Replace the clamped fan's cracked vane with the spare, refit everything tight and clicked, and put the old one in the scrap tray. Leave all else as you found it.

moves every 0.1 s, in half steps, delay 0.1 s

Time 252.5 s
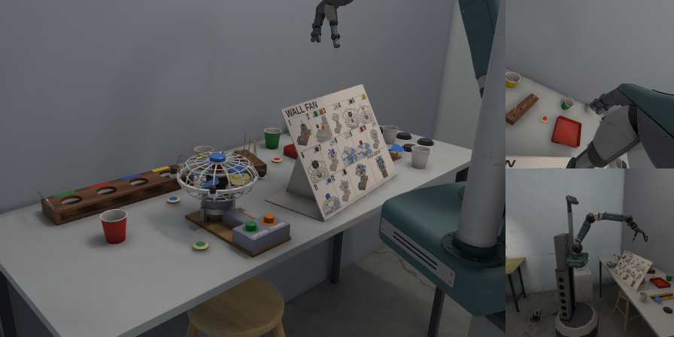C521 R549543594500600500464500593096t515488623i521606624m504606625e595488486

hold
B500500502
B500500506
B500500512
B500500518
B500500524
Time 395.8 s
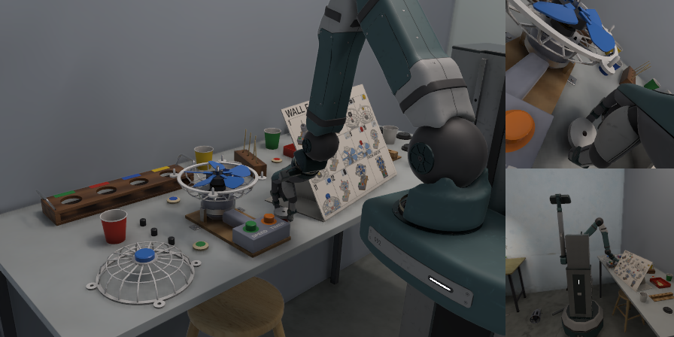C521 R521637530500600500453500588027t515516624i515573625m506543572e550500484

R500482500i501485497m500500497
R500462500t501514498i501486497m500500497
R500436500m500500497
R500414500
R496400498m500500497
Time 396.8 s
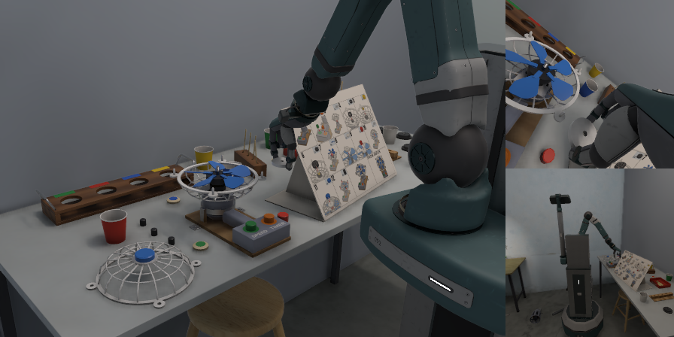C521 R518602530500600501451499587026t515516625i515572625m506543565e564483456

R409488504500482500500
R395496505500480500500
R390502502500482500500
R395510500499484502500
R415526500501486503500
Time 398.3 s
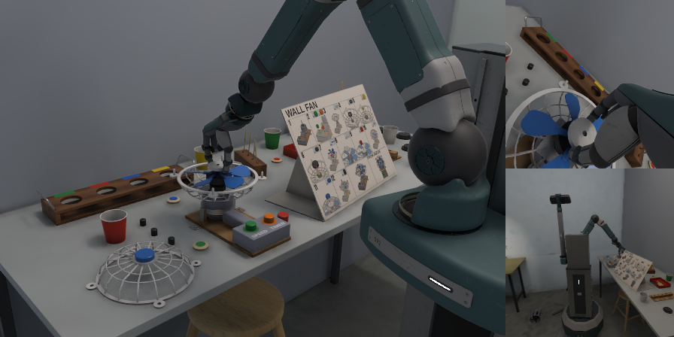C521 R481608532500600500432500573027t516516625i515572625m506544563e545492468

hold
R500512500
R500522500
R500516500
hold
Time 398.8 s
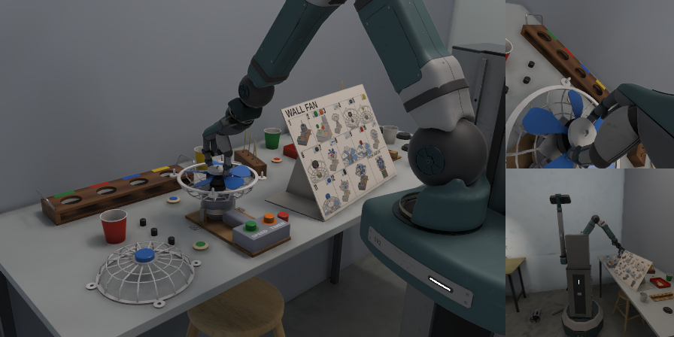C521 R481611532500600500432500573027t516516625i515572625m506544563e544493469

hold
R500504500
Rt500514498m500501500
hold
R500500500500500500500
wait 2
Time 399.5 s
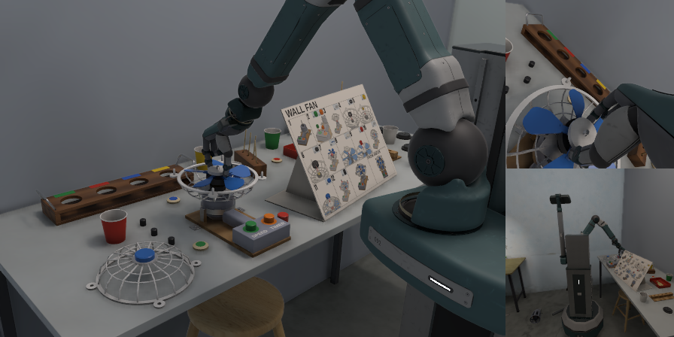C521 R481611532500600500432500573027t515516624i515572625m506545563e544493469

hold
Rt500512498i501489498
Rt500505499i501495499
Rt500499500i500501500
Rt500497500i500503500
Rt500495500i500504500
Rt500490500i500511500m500499504
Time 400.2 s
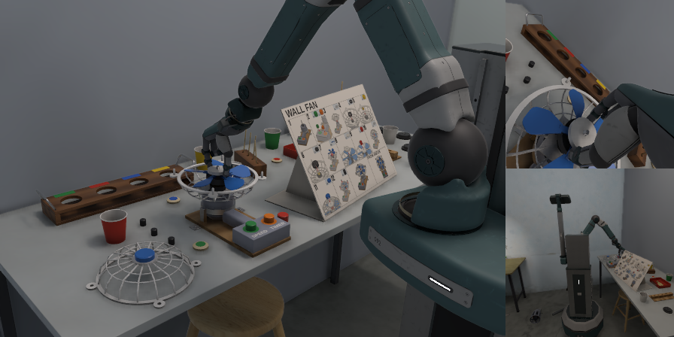C521 R481611532500600500432500573029t515516624i515575625m506545563e544493469

Rt500489500i500509500m500498507
Rt500488500m500498507
Rt499488500m500499507
Rt499487499m500500505
Rt499494499
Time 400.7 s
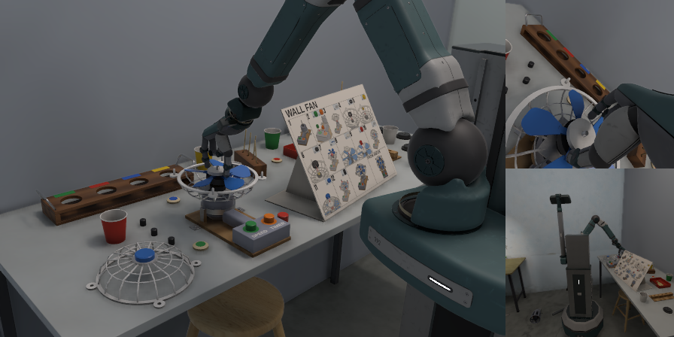C521 R481611532500600500432500573043t515505624i515584625m506543571e544493469

R500486500t500503500
R500470500t500505500m500500501
R509446500500502500500t500507501
R522426499500504500500
R549430497500508500500
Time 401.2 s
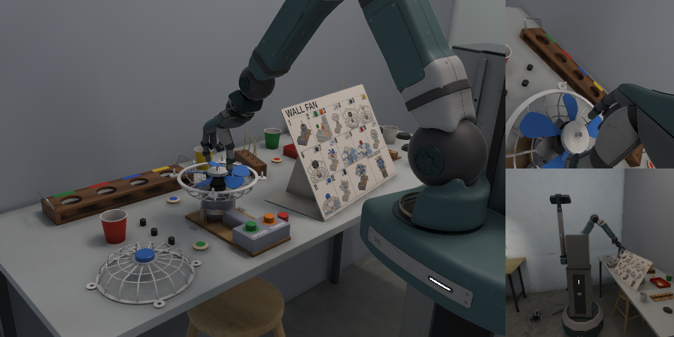C521 R482602532500600500433500574041t515507624i515584625m506543574e550489464

R576450496500512500500
R595476497500516500500
R604498497500518500500
R604510497500518500500
R599518497499518497500
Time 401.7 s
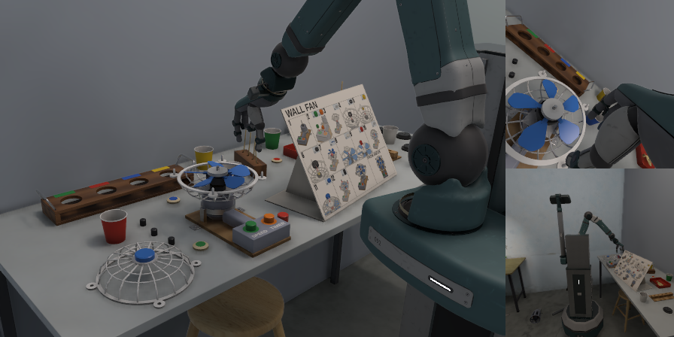C521 R505594530499600500443499582039t515509625i515584625m506543574e563482454

R579542499499516497500
R554570502500512500500
R532592503
R518602503501502498500
R512602503
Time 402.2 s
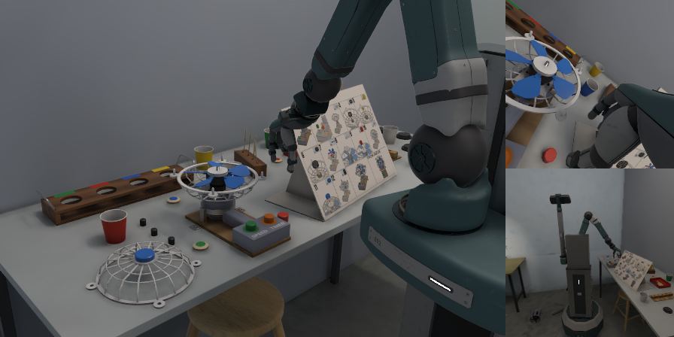C521 R520611530500600500452500588039t515509625i515584625m506543574e560486465

R506596501500502500500
R504578500
R503560499
R500534500
R500512500
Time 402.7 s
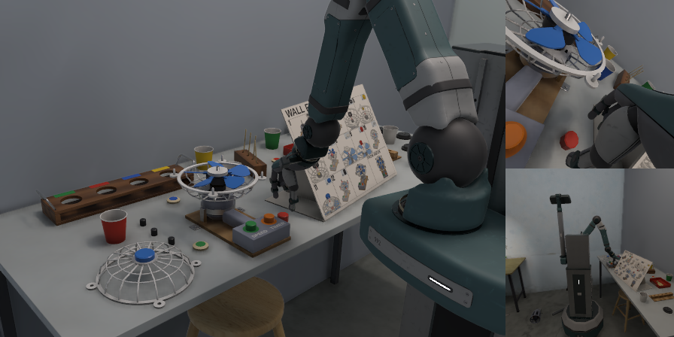C521 R521632530500600500453500588039t515510625i515584625m506543574e552497481

hold
hold
R500510500t500501500i500496500
R500522500t500502500i500495500
R499524502i500495500
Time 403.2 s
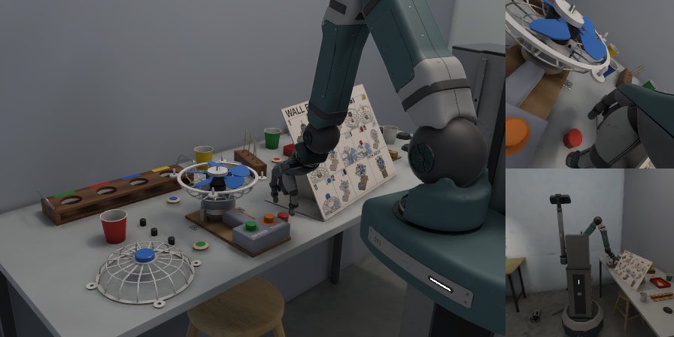C521 R521633530500600500453500588039t515510625i515584625m506543574e551497482

R500522500t500503500i500495500
R500520500t500503500i500495500
R500520500t500503500i500495500
R500512500t500504500i500495500
Rt500504500i500495500
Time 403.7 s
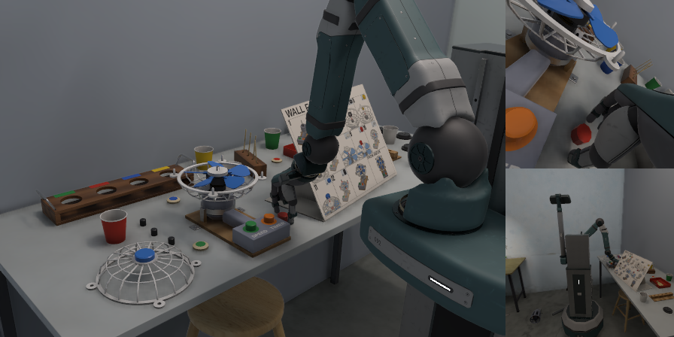C521 R521640530500600500453500588030t515514625i515575625m506543574e549502487

R500500500t500505500i500495500
Rt500505500i500496500
Rt500505500i500495500
Rt500505500i500495500
Rt500505500i500495500
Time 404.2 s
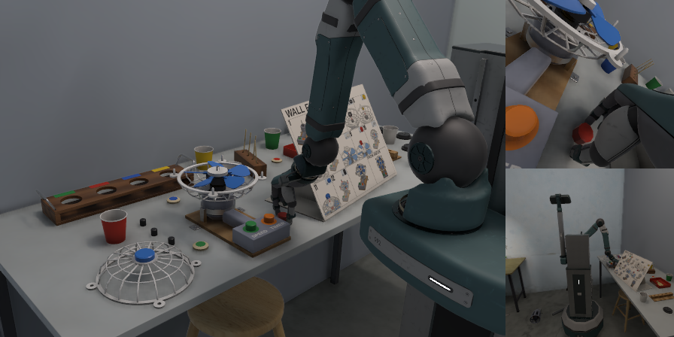C521 R521640530500600500453500588021t515520625i515569625m506543574e549502487

Rt500506500i500495500
Rt500505500i500495500
Rt500506500i500495500
Rt500503499i500497499
Rt501509497i501492497m500500498
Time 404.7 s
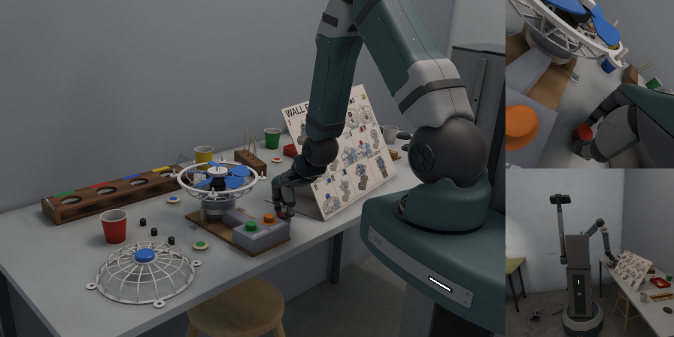C521 R521640530500600500453500588013t515526625i515564626m506543574e549502487

Rt501515496i502486495m500500497
Rt501516495i502485495
R500496500t501516496m500500497
R500482500m500500497
R500464500m500500497
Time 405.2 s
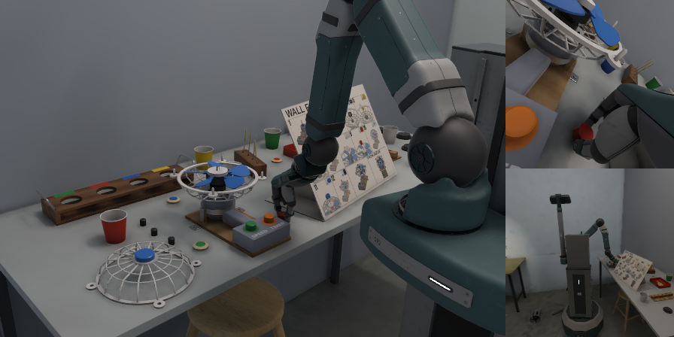C521 R521639530500600500453500588011t515527624i515563625m506544570e549501485

R500440500m500500497
R498422499
R496410498m500500497
R496404500498498499500
R490400502m500500497
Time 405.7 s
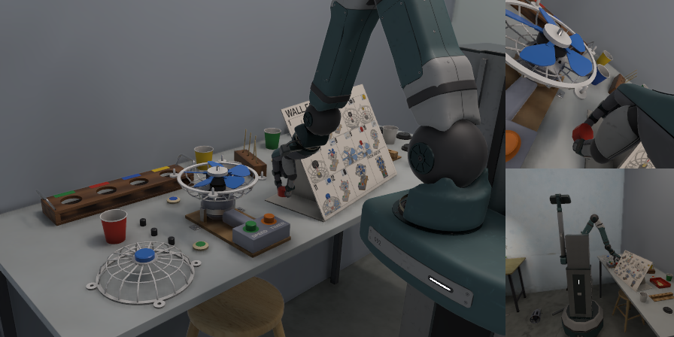C521 R521617530500600500453500588011t515527624i515563625m506544566e558488468

R484402502500496500500
R476406500500494500500
R465414500500492500500m500501498
R446440503500490500500
R431472503500486500500
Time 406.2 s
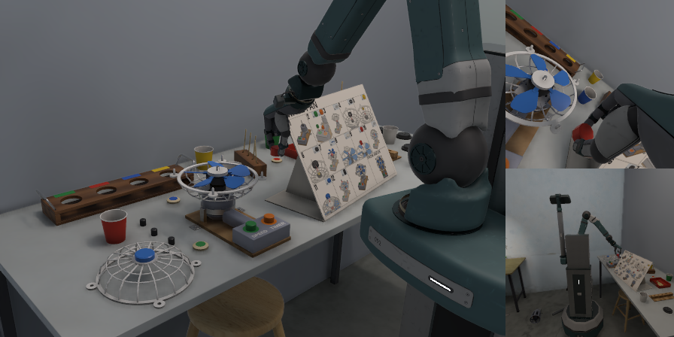C521 R514595530500600500448500586011t515527624i515563625m507544563e565482454

R415498505500484500500
R404512504500484500500
R402520501500484500500
R406526501500484500500
R424530500499488502500
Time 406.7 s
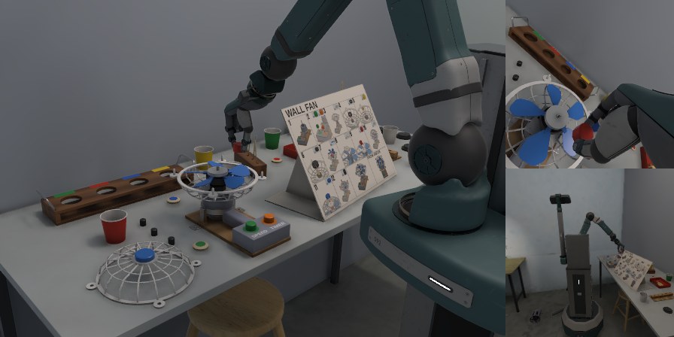C521 R491596532501600500436501577011t515527624i515563625m507545563e556485460

R444534500501492503500
R470530498
R488524497
R499518497
R501514498
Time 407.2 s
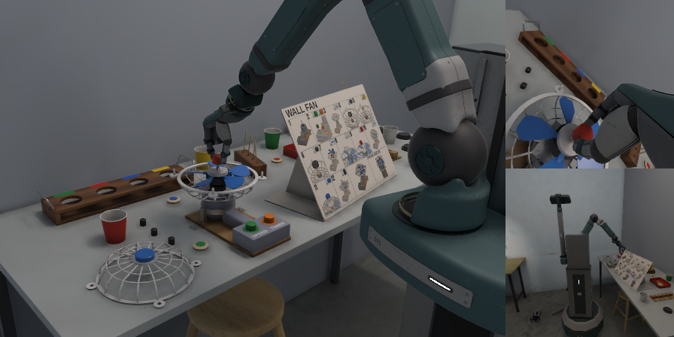C521 R481604532500600500432500573011t515527624i515563625m507545563e547491466

R500514500
R500512500
R500506500
R500502500
hold
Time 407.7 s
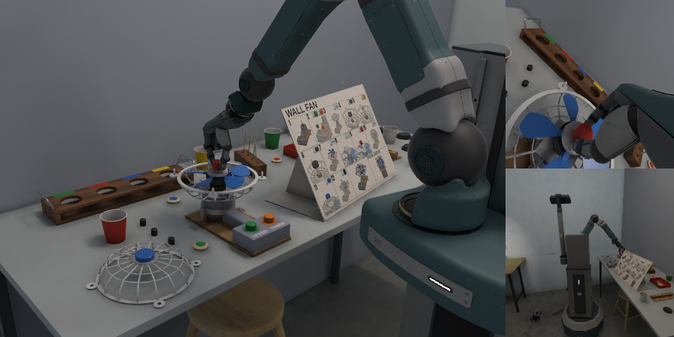C521 R481607532500600500432500573011t515527624i515563625m507545562e546492467

hold
Rt500508498i501492498
Rt500501500i500500501
Rt500498500i500502500
Rt500496500i500504500
Rt500490499i500511499m500500502
Rt500485500i500516500m500499507
Rt500491500i500512500m500498508
Rm500499507
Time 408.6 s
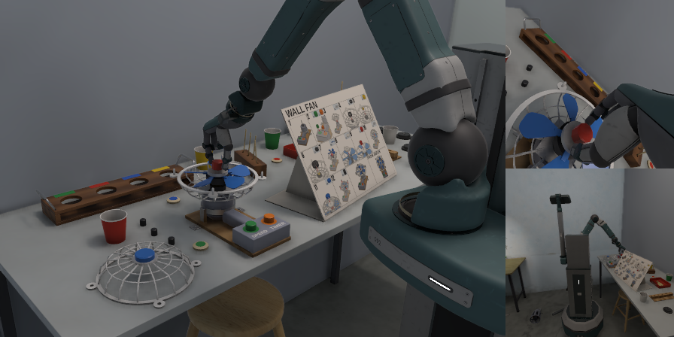C521 R481607532500600500432500574030t515515624i515576625m507544566e546492467

Rm500500505
Rt500501500m500501504
R505500493
R514500482
R525500482
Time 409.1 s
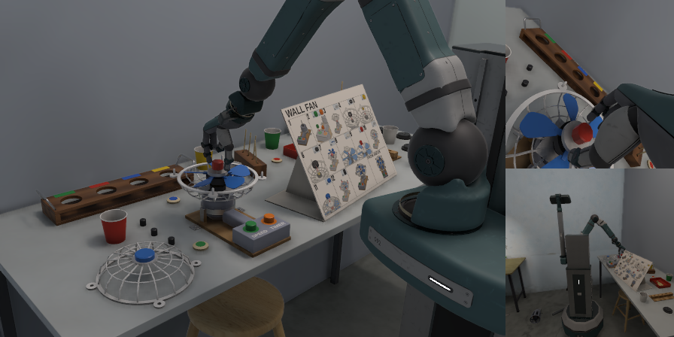C521 R482607531500600500432500574032t515514624i515579625m507544574e547491466

R535500494500504500500
R539500495498506499500
R536500483i500497500
R524500469i500495500
R506500461500494500500i501495500
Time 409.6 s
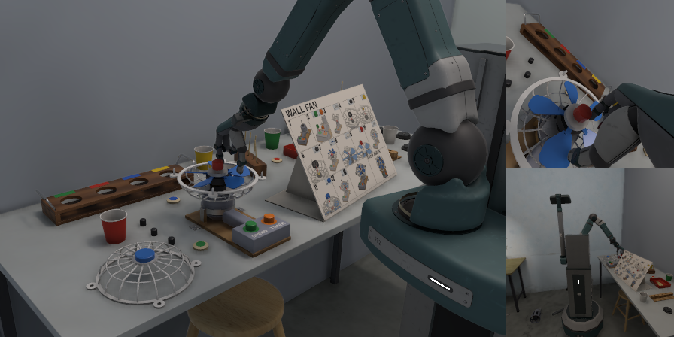C521 R491607527500600500435500576034t515514624i514583625m507544574e551488463

R485502465501490498500i502495500
R466502477500490500500
R459502495500494500500
R461502516i501505501
R471502531i500508501
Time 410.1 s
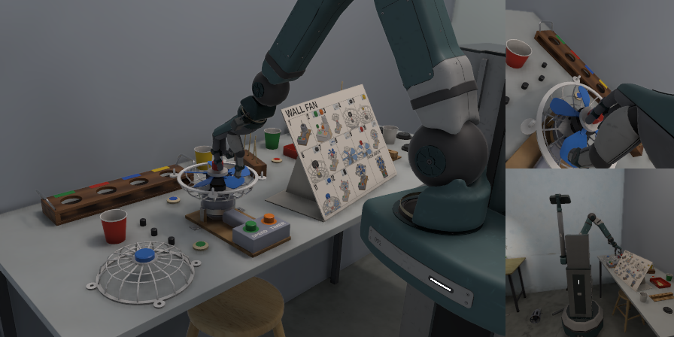C521 R486607522500600500430500571028t515514624i516571625m507544574e549488463

R491502542500504500500i499512501
R514500539500508500500i498511500
R535502526498510499500i497506500
R539500506500508500500
R535500485i498498500
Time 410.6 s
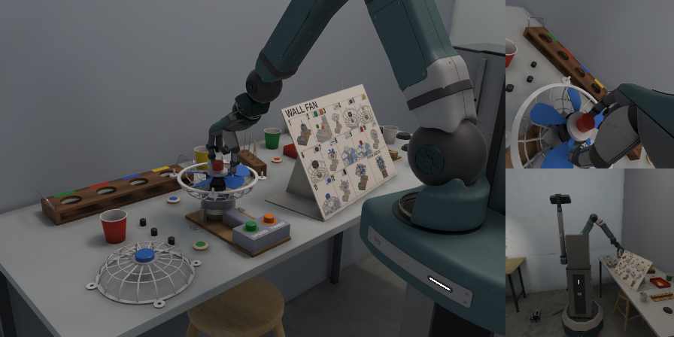C521 R487607529500600500434500575035t515514624i516585626m507544574e549489465

R525500472500500500500i499496500
R507500464500496500500i500493500
R485502465500492500500i502493500
R465502476501490498500i502496500
R457502494499492497500i502500500
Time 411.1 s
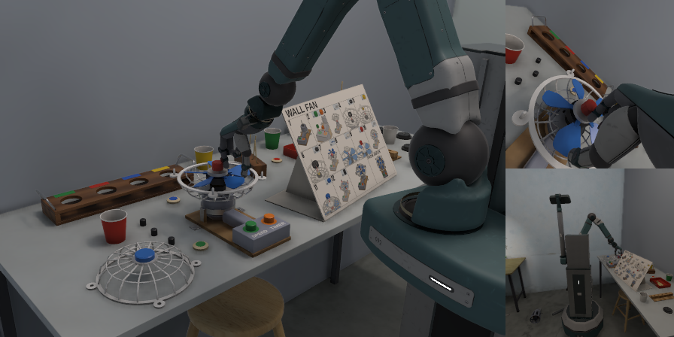C521 R490607522499600500432499573031t515514624i514576625m507544574e551487462

R459502515i501504500
R471502531500500500500i500507501
R491502542500504500500i499510501
R513500541500508500500i498510501
R536502529500510500500i498506500
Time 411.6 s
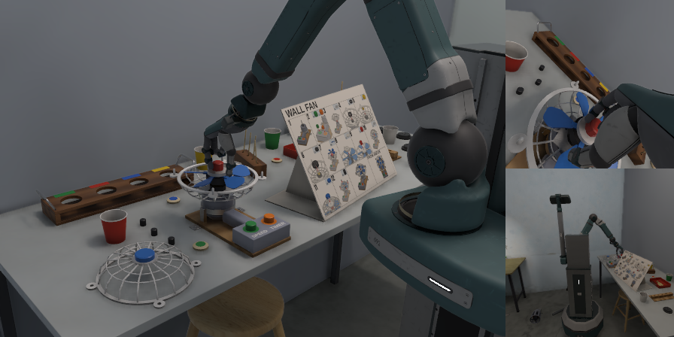C521 R483607527500600500431500572033t515514624i517581626m507544574e547490465

R541500507500508500500i498501500
R533500484i498499499
R523500471500500500500i499497499
R507500464500496500500i500494500
R485500463500492500500i501494500
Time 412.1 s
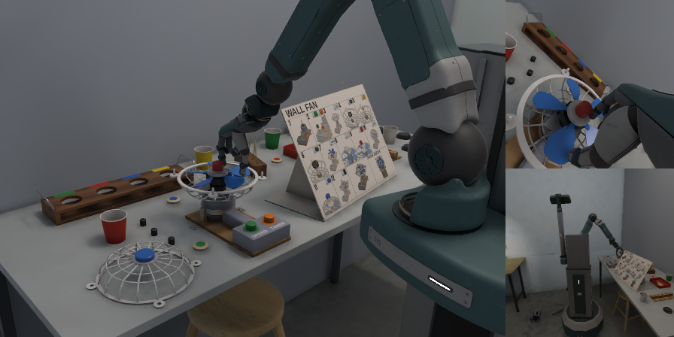C521 R492607525500600500434500575035t515514624i513584625m507544574e551488463

R465502474500490500500i502496500
R456502496500492500500i502500500
R458502517i501504501
R471502531500500500500i500508501
R491502542500504500500i499511501
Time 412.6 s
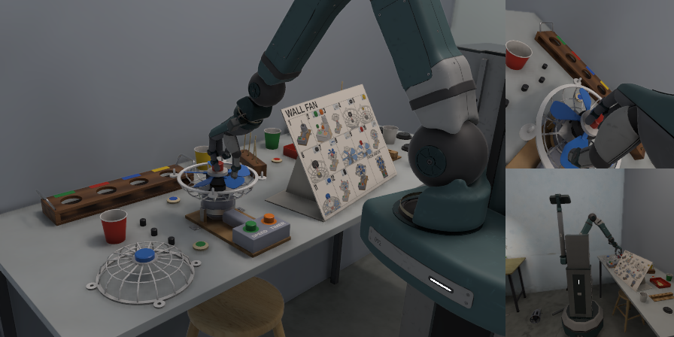C521 R484607523500600500430500571028t515514624i517572625m507544574e547489464

R504500537500506500500i498510501
R510500522
R504500506i498501500
Ri499498500
Ri500496499
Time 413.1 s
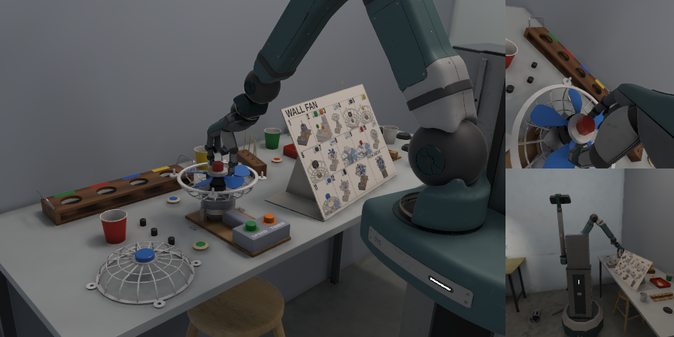C521 R484607528500600500432500573034t515514624i515583626m507544574e547490466

R499500502
R498500504
R512502503500502500500i500498500
R538502503500506500500i500498500
R549500497500508500500
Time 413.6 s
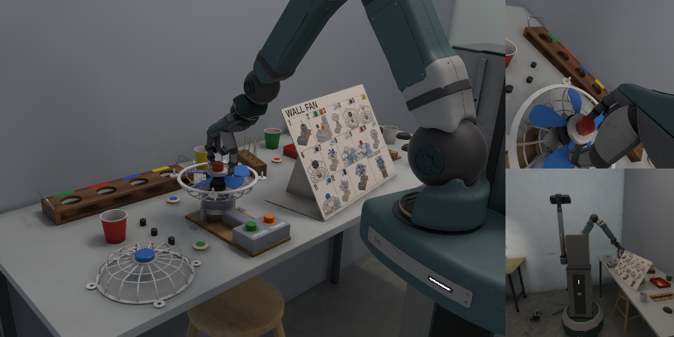C521 R486608529500600500433500574033t515514624i515581625m507544574e548490466

R543500490500506500500
R521500481500500500500
R493500471500494500500
R470500468500490500500i500501500
R451500472500488500500
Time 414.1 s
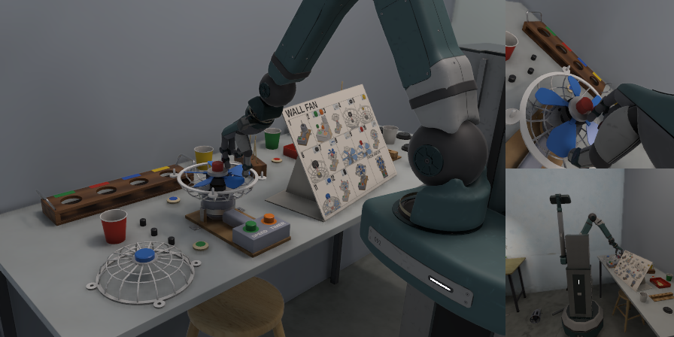C521 R492608524500600500434500575030t515514624i514575625m507544574e551488463

R441500485500488500500i501508501
R447502506i501513501
R476502520i500511501
R508500527500504500500i500502500
R529500530500510500500i499498500
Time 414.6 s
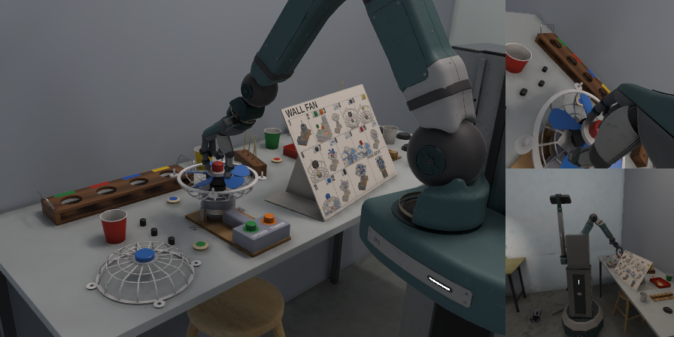C521 R482608524500600500430500571034t515514624i516583625m507544574e547490465

R545500528500512500500
R552500516500510500500i499493500
R547498497500506500500i500491500
R524500480
R493500471500494500500i500499500
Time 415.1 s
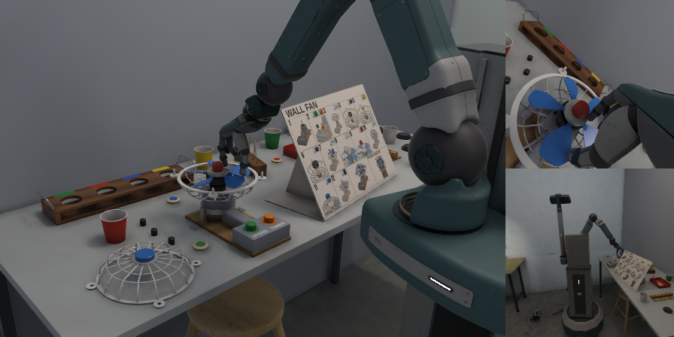C521 R492608528500600500435500576032t515514624i515578625m507544574e551488464

R470500469500490500500i500502500
R453500473500488500500
R443502486500488500500i501509501
R450504505i501512501
R475502522498500499500i500511500
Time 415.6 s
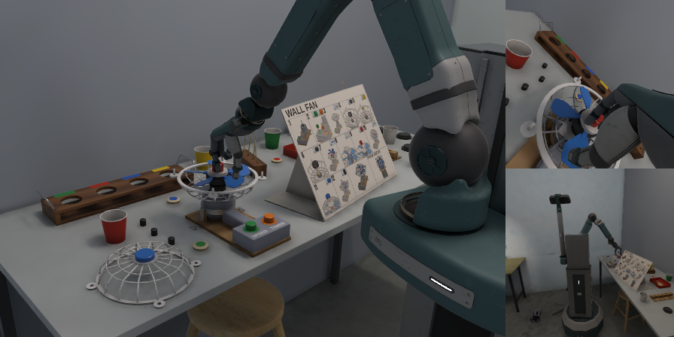C521 R485608521500600501430499571029t515514624i516573625m507544574e548489463

R506498537500506500500i500502500
R517498536500508500500i499498500
hold
Ri499496500
R502500501
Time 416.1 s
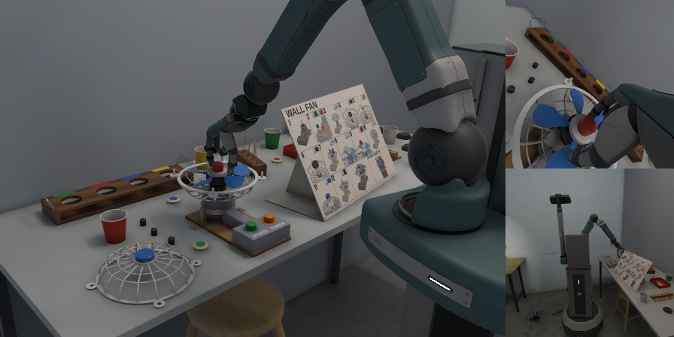C521 R484608528500600500432500573033t515514624i515581625m507544574e547491466

Ri500496500
R500500500506492496500t500505500i501500500
R497500501517476492500i500501500
R495500502523464486500t500501500i500499500
R491502500526460485500t501509499i501488499m500500499
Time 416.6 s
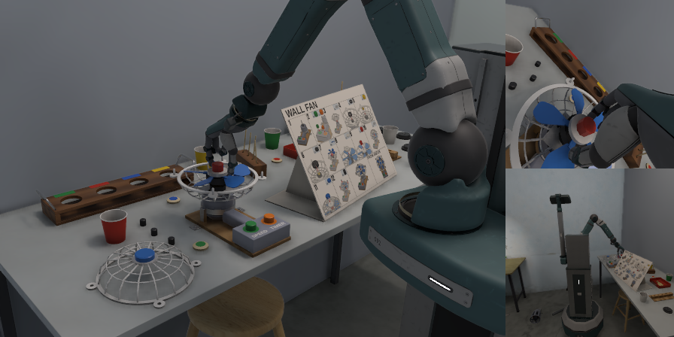C521 R483608529504600508424498565030t515518624i515581626m507544574e546491466

R491502500528460486500t502523495i503473495m500500497
R493502501528462486500t500501500i500496500m499500500
R494502499527464483500m500500501
R494502498527464483500t498487502i498506501
R494502499523472488500t499494501i499503500m500500501
